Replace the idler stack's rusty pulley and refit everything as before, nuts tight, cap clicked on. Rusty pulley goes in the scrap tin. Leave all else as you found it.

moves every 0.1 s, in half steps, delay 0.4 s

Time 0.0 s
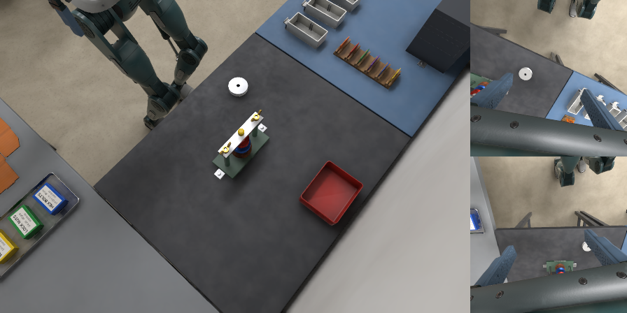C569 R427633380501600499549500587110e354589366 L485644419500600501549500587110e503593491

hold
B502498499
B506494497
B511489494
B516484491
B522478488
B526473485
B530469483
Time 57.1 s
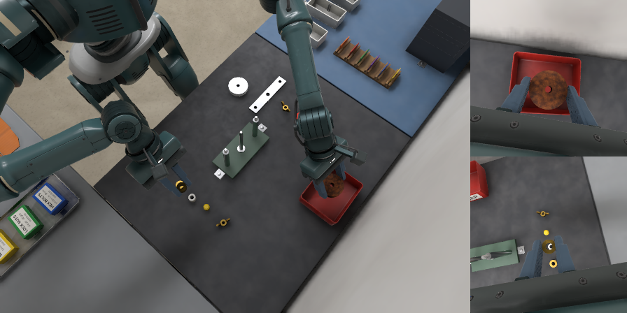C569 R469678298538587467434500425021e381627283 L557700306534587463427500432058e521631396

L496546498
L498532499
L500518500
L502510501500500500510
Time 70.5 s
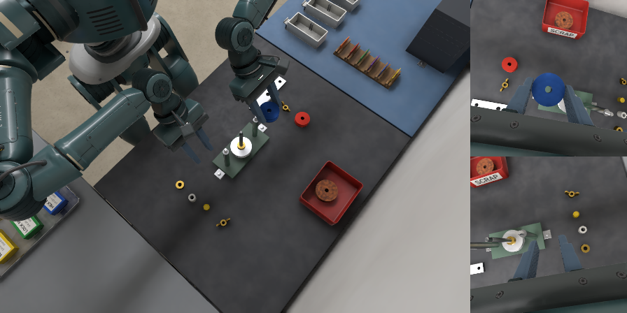C569 R474689317538586467434500425033e399632283 L512679346538586467434500425049e534609422

R493534496
R498510499500500500500 L500500500
R500500500
hold
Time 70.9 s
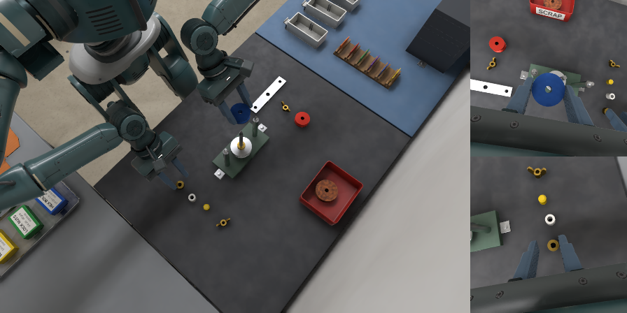C569 R461707310538587467434500425033e383639283 L501680346538587467434500425049e531609415

L501500498
L502500483
R501502498 L502500468
R501504498 L503500457
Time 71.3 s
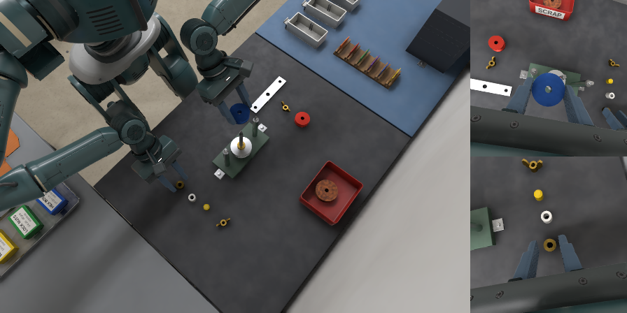C569 R461709310538587467434500424033e383640283 L501680346537587467434500425049e531609415

R500506500 L502500454
R500506500 L501504470
R500508500 L500512487
R500508500 L501522498e498504495
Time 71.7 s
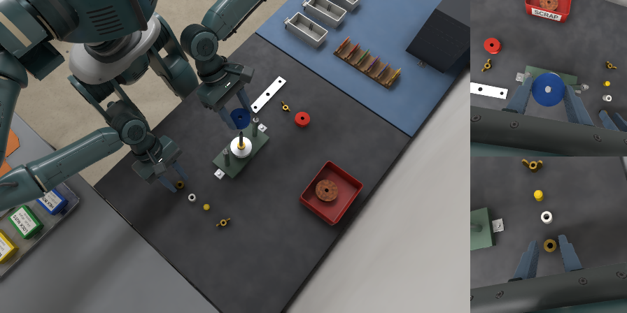C569 R461709309538587467434500425033e383640283 L501680340537587467434500425049e529610411

R500508500 L500530500
R500508500 L500544500
R500508500 L500560500
R500508500 L500568500
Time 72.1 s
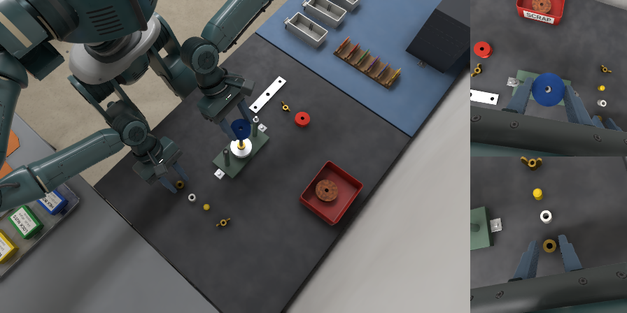C569 R461711310538587467434500424033e384641284 L502683336537587467434500425049e528611408

R500506500 L500566500
L500554500
R500502500 L500536500
R500504500 L500518500
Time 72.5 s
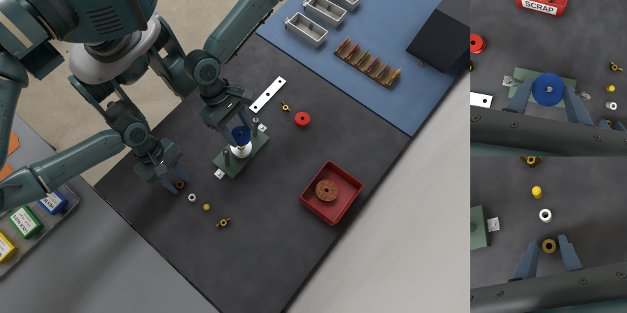C569 R461712309538587467434500425033e384642284 L502694336537587467434500425049e528618406

R499504502500500500478 L500508500500500500512
hold
R500500500
hold
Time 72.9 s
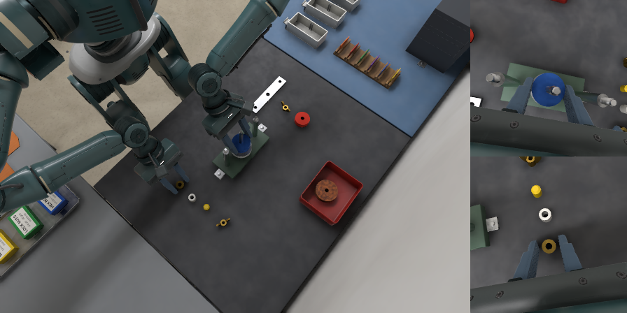C569 R461713310538587467434500424033e384642284 L502703336537587467434500425049e527624404

R501496498 L500496500
R500478500 L500478500e501480503
R500454500 L500454500e500464504
R500422500 L499428502
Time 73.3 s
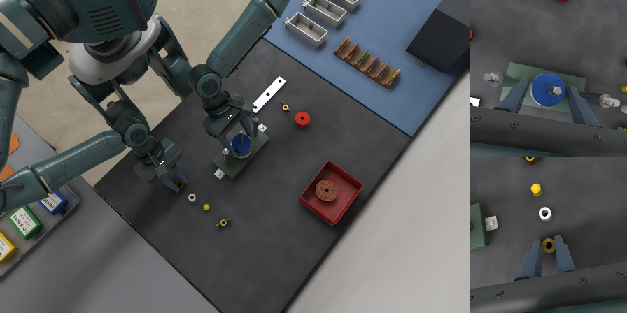C569 R461713310538587467434500424021e384642284 L502703336537587467434500425061e527624404

R502398501 L501412503
R508388506e503448495 L505418504
R518394513e523444494 L514438507
R547420527 L541470520
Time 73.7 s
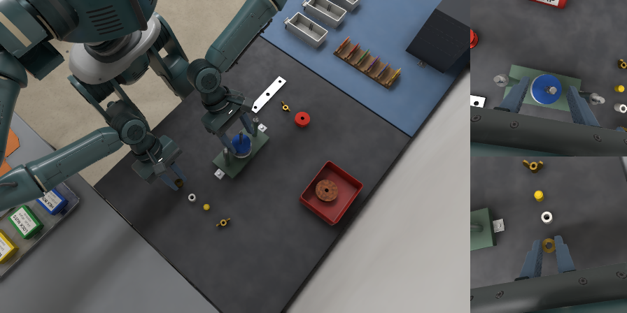C569 R461701309538586467434500425021e382638283 L502691336537587467434500425061e528618406

R575448543 L571498537500500500493e529496563
R601474558 L598532550e537508580
R612492568 L613564560500500500496
R610500567 L617590561
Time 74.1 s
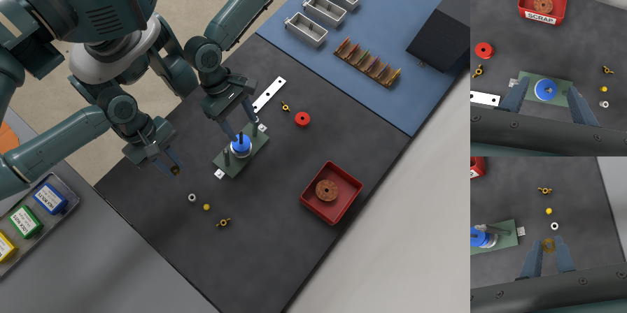C569 R466682313538587467434500425021e388627282 L505681338537587467434500425061e530611412

R604500564 L615602561
R585500553 L597590552e514544558
R563502540 L577572542
R533502518 L544538524499500497500
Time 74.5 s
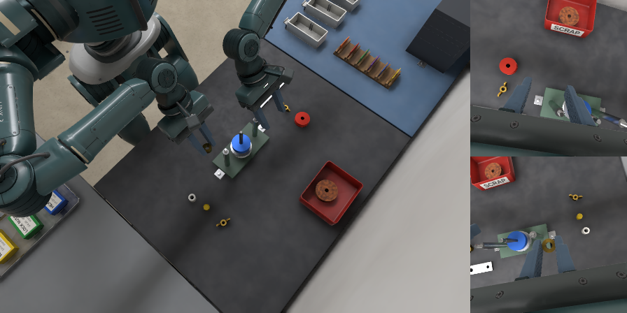C569 R491679328537587467434500425021e418626288 L531696352537587467434500425054e538617431

R511502505500498500500 L519514511
hold
R500498500 L502500501
hold
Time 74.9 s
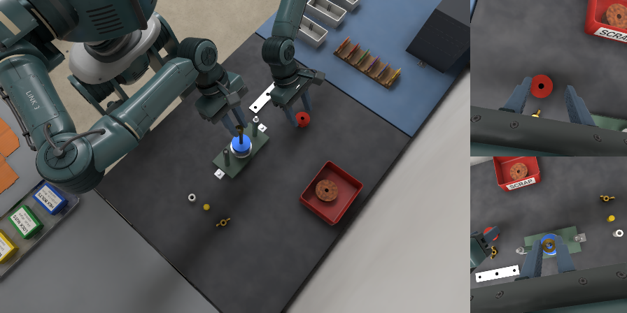C569 R502679335537587467434500425021e433627296 L545708359537587467434500425054e540624441

hold
R500504500 L498502499
R499510502 L498504499
R499518502 L498508499
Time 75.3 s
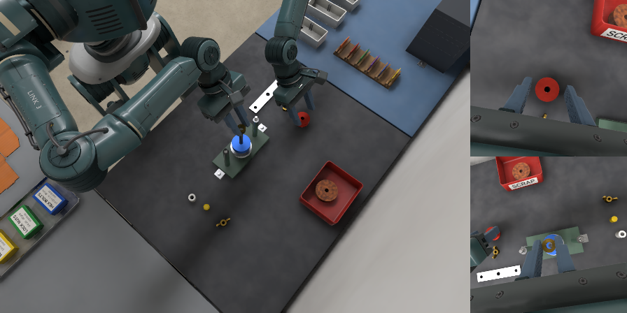C569 R503679335538587467435500424021e433627296 L545708359538586467434500425054e540624441

R500524500 L500512500
R500536500 L500514500
R500550500 L500514500
R500556500 L500514500
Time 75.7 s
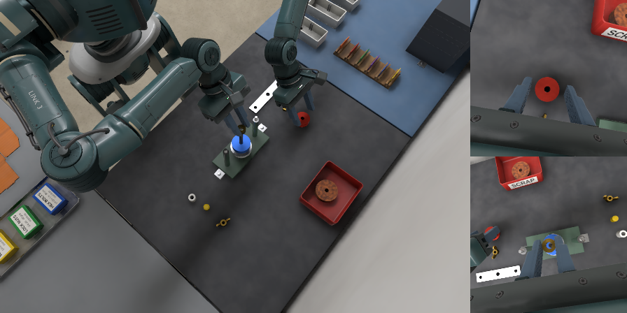C569 R503681335538587467435500424021e433628296 L545709359538586467434500425054e540625441

R500556500e501524503 L500514500
R500544500 L500510500
R500534500 L500506500
R500518500 L500504500
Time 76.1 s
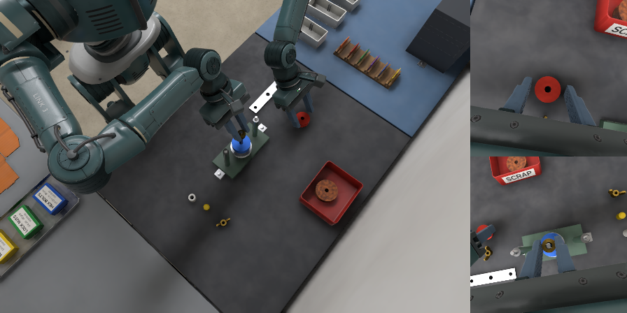C569 R503692335537587467435500424021e433633297 L545713359538586467434500425054e540627440

R500508500500500500512 L500504500500500500478
hold
hold
hold
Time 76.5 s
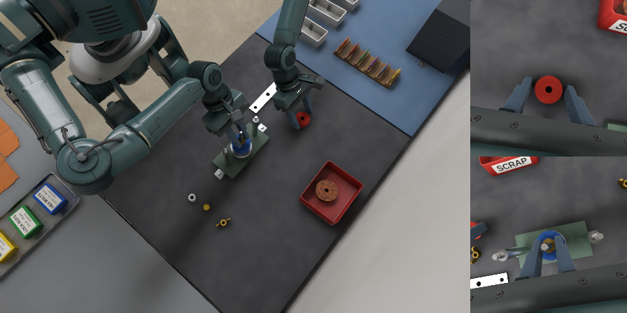C569 R503698335538587467435500424021e433637297 L545714359538586467434500425054e540628440

R500496500 L500496500
R500478500e500496500 L500478500e499480502
R500454500e498474495 L500452500
R500432500e500460496 L498420499
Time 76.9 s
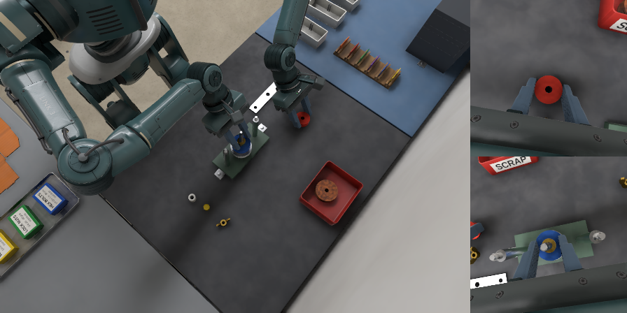C569 R503699335538587467435500424033e433637297 L545714359538586467434500425041e540628440

R498420499e496456494 L494396499
R489436490e487466489 L473386491
R477460475e472476480 L446392483
R455482451e443490466 L415418470
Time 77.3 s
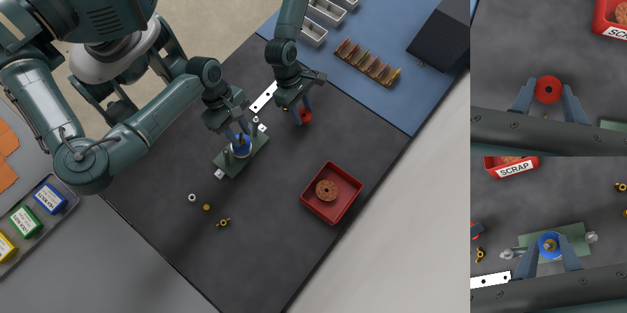C569 R503690335538587467435500424033e433632297 L545705359538586467434500425041e540622442

R434498430501500498497e409496453 L393448463
R418520413e382504449 L380476459
R412542406 L378494458
R415572410 L390502462501500503500
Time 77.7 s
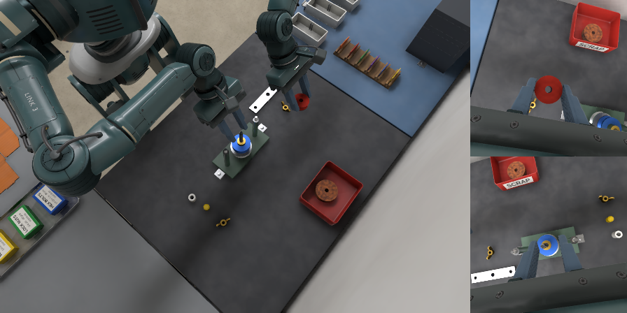C569 R498680330538587467435500424033e426627292 L535683356538586467434500425041e538610440

R420594417 L407500468e467494417
R440598440 L441500480
R459590460 L471500490
R480560481 L492502498
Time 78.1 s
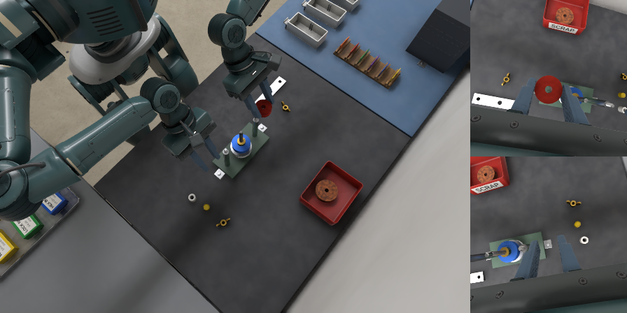C569 R477691308538587468435500424030e399631283 L507679346538587467434500425041e533608421

R495526493500502500500
R501508498
hold
hold
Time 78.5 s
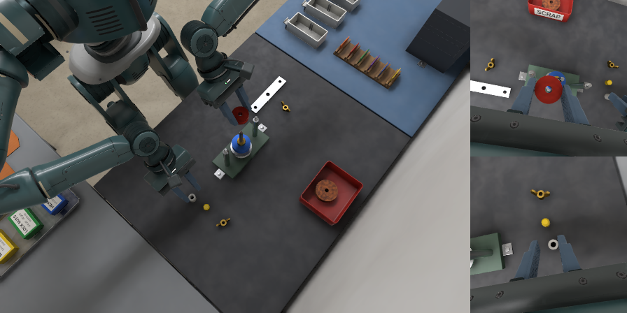C569 R470707301538587468435500424030e386638283 L501680345537587467434500425041e530607414

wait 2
R500500500 L501500485
R500502500 L502500468
R500506500 L500500458
R500510500 L501502461
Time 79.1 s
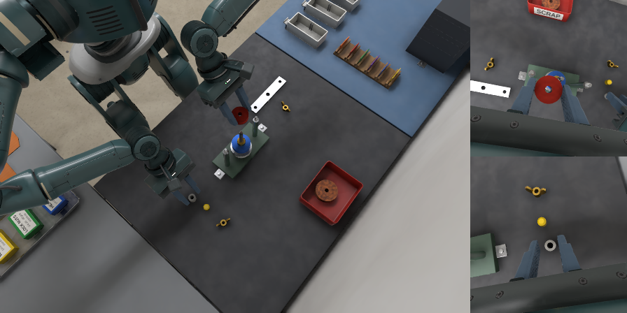C569 R470708301538587467434500425030e386638283 L501680345537587467434500425041e530607414

R500510500 L502506477498500499500
R500512500e504500500 L502514492
R500512500e504500500 L500524500
R501512498e504500500 L500534500
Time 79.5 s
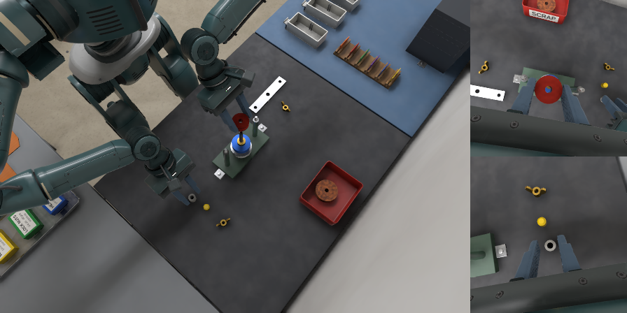C569 R470709301538587467434500425030e386639283 L501680338537587467434500425041e528608409

R498512499e502504501 L500548500
R500510500 L500558500
R500508500 L500550500
L500538500
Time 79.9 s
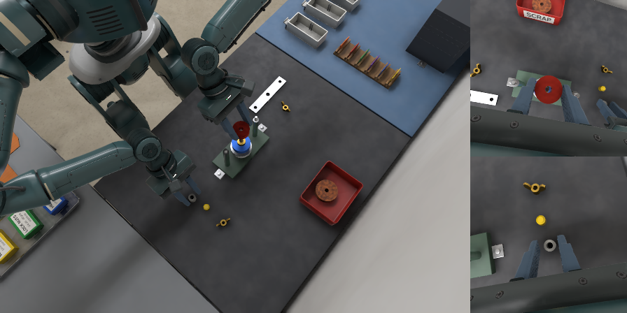C569 R470711301538587467434500424030e387639283 L502684336538587467434500425041e527611407

R500502500 L500520500
R500504500500500500479 L500508500500500500512
hold
hold
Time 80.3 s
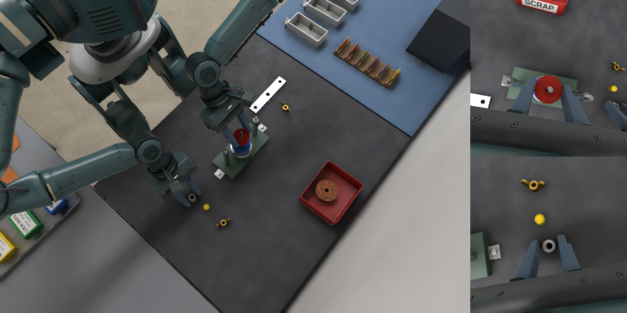C569 R470713300538587467434500425030e388640283 L502694336538587467434500425041e527618405

hold
R500496500 L500496500
R500478500 L500478500e497480501
R500452500 L500454500
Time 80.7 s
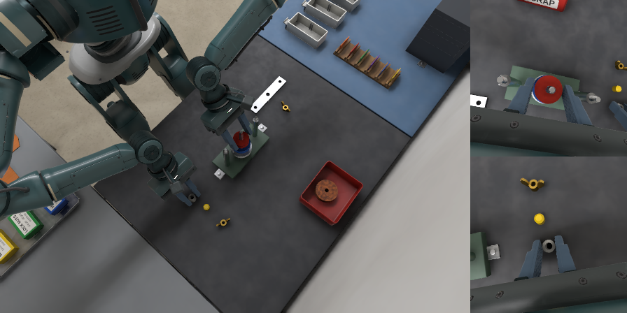C569 R470714301538587467434500425018e388640283 L502696336538586467434500425053e527618405

R500422500 L499428502
R505398504 L501414507501496503500
R519388520e520452496 L509420522498480513500
R538394541 L517444542495462524496
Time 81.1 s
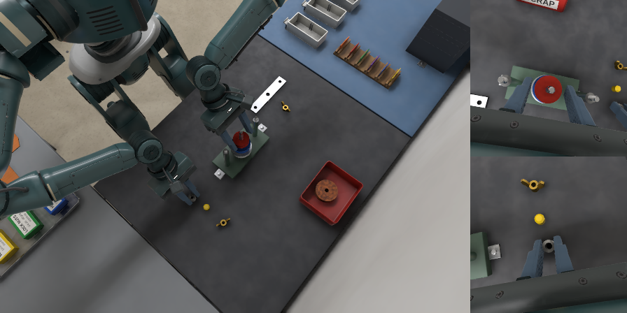C569 R470710300538587467434500425018e387638283 L502693336538586467434500425053e527615406

R562418564 L530480566492442534500e533498569
R579448581499500502500 L537514585492424543493e539518584
R587476591 L542556596495410547500e540544591
R589492595 L545588604500400547500
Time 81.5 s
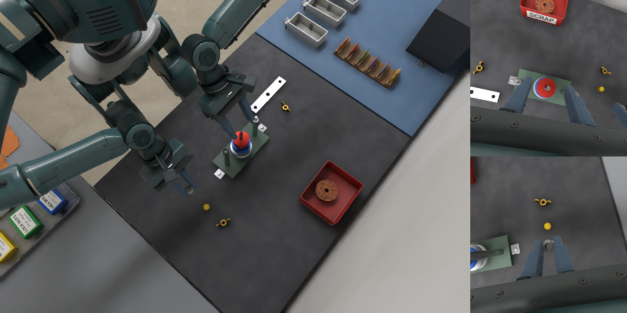C569 R472689303538586467434500425018e390629282 L503677339535588469442495419053e530607414

R583500585e618496551 L543610603505400540500
R570500572 L539614597509404536500
R546500547 L533604583511418528500
R523500527 L527582567511434519500
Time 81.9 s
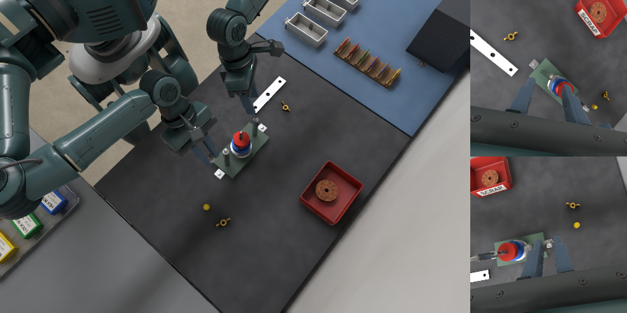C569 R492679324537587467434500425018e419626288 L512686361518597484512482402043e538616433

R507500508 L516546541508460511500e500516527
R502500501 L508518520505480504500
R500502500500498500500 L505502504502492501500
hold
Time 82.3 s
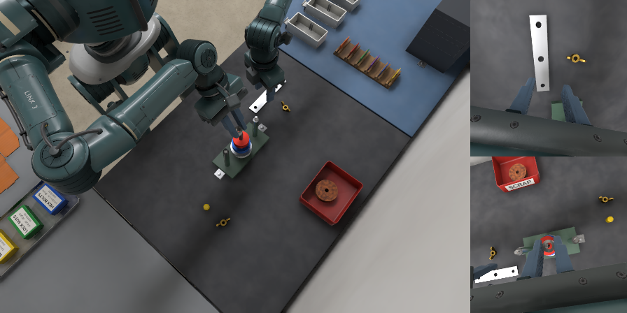C569 R502679334537587467434500425018e433625296 L519705377503600497565495424043e540629447

L500500500
hold
hold
R500502500 L501504498
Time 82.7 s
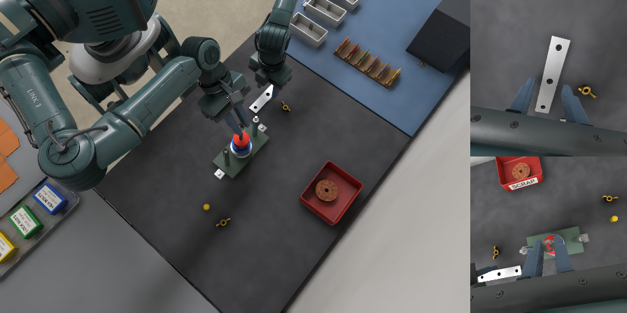C569 R503679335538587467435500424018e433625296 L520710381500600500576500435043e540629449

R501508498 L502506496500502500500
R501516498 L503512499
R498522499 L502516501
R497534501 L500518500
R500546500 L500516500
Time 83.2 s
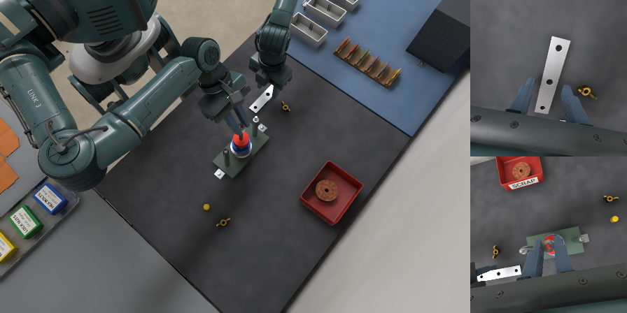C569 R503680335538587467435500424018e433626296 L520711381500600500575500434043e540629448

R502544501 L500512500
R500532500 L500508500
R500518500 L500506500
R500508500500500500512 L500504500500500500474
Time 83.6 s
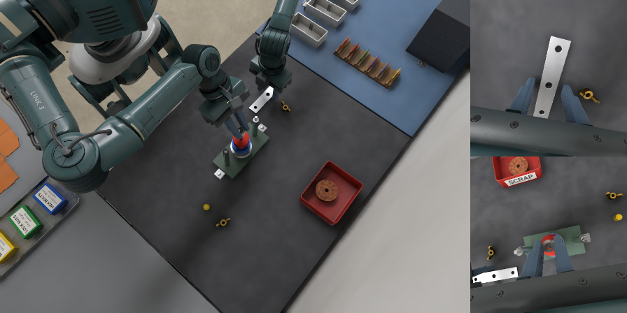C569 R503687335538587467435500424018e433630296 L521714381500600500575500434043e540631448

hold
hold
R500500500
hold
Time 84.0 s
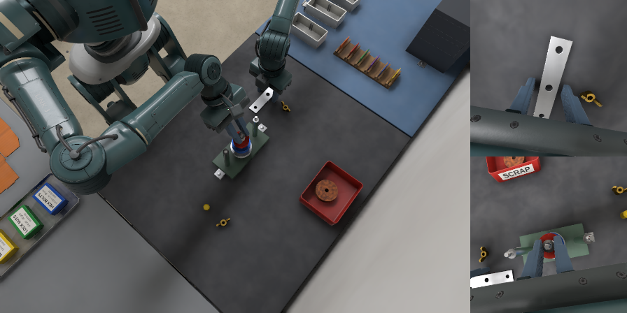C569 R503692335538587467435500424023e433633297 L521715381500600500575500434040e540632448

hold
R500496500 L500498500
R500480500 L500478500
R500462500 L500452500
R499448497 L495420496
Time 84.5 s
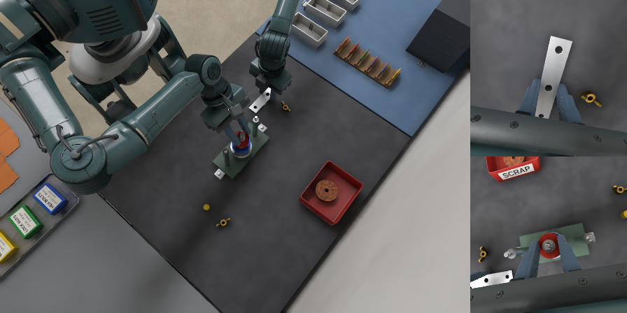C569 R503692335538587467435500424030e433633297 L521715381500600500575500434028e540632448

R496446489500496504500 L489396486
R490464466499478515500 L472386462e499448470
R483488438498460526500 L455392438e495442437
R477512411499444535500e442470469 L440420417500500500500
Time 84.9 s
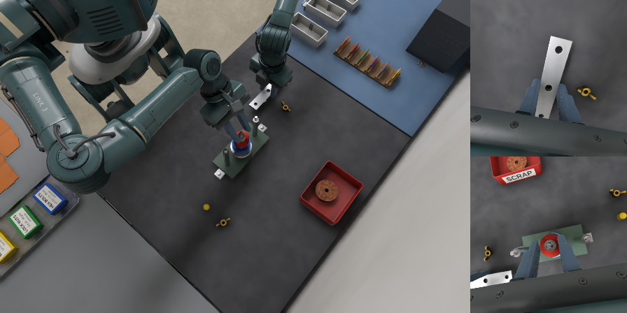C569 R503685335538587467435500424030e433629296 L520706381500600500575500434028e540628449

R474530394500432540503 L432450407
R474550389505426540500 L431476409
R471574390508424537500 L435490410
R472586393510424534500 L443500421
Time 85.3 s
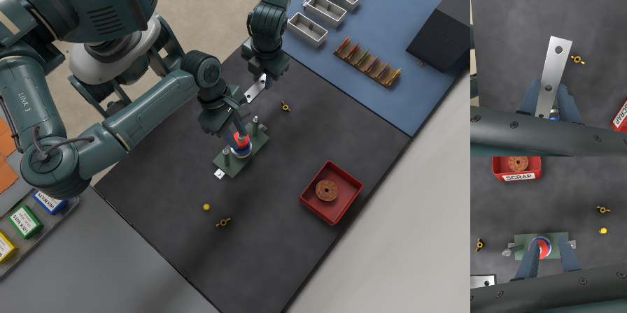C569 R499682320527593477464488408030e424623291 L510683366500600500575500434028e539617438

R474588398511426528500 L451500432
R478576413512438521500 L464500451
R485546444509458513500 L481500475
R493520472504476506500
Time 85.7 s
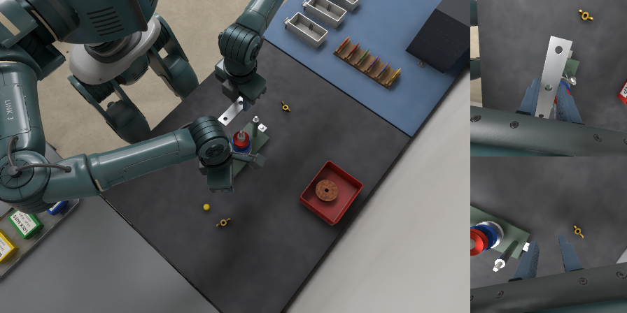C569 R493695299511599491514490401033e415628287 L498681350501600500575500434028e533616416

R498504490 L502500501
hold
R500500500500500500500
hold
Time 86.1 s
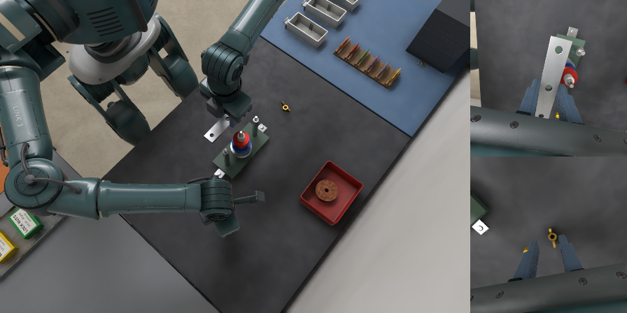C569 R489707285500600500546500411033e416634288 L493681343500600500575500434028e529616408

hold
hold
R501502498500502500500 L512500490
R502506496 L524500478
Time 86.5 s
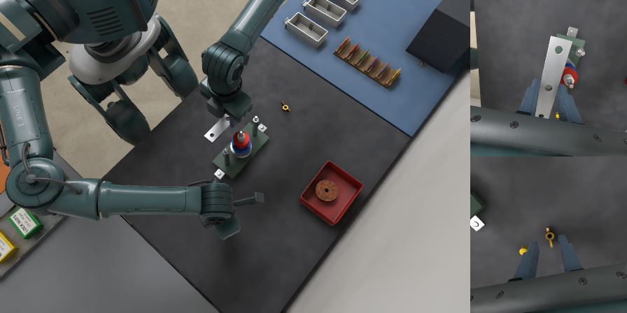C569 R489707285500600500547500412033e416634288 L493681343500600500575500434028e529616408

R502512496 L533500469
R501516498 L535500468
R500518500 L524504478
R500520500 L510512489
R500518500 L502520496
